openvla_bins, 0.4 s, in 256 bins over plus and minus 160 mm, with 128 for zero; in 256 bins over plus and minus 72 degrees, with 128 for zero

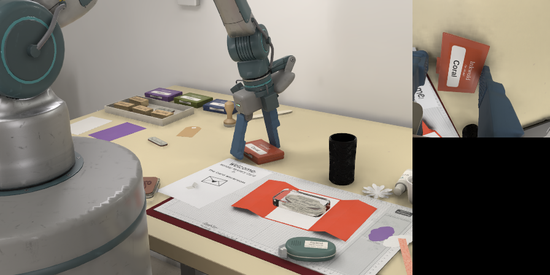R 154 12 1353, 25 87 43, 86 -40 31, 85. Camera 511, -5 -94 -35

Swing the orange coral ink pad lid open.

128 129 128 128 128 128 170
